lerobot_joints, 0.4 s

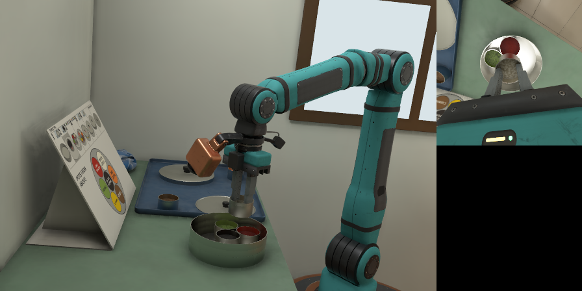R joints -42 -6 109 0 76 -1, 454 356 127, 0 -1 -100, -69 72 -1, 31. Camera 515 1439 511, 1 -97 -24, -99 -3 10
{"j1.pos": -42.3, "j2.pos": -5.9, "j3.pos": 109.3, "j4.pos": -0.4, "j5.pos": 76.5, "j6.pos": -1.3, "grip.pos": 28}

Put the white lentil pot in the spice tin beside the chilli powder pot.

{"j1.pos": -47.5, "j2.pos": -4.6, "j3.pos": 110.0, "j4.pos": 0.1, "j5.pos": 74.5, "j6.pos": 0.0, "grip.pos": 31}
